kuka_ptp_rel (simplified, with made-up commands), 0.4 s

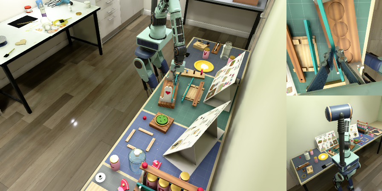R joints 51 37 7 116 -10 27 -142, 339 -304 101, 0 0 -100, -96 -26 0, 8. Torso joints 383. Base. Camera 707 -1482 1141, -34 63 -70, 87 49 1

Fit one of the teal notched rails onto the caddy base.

PTP_REL {A1 0.01, A2 0.17, A3 -0.04, A4 0.08, A5 -0.06, A6 -0.26, A7 0.02}
GRIP(0.0)
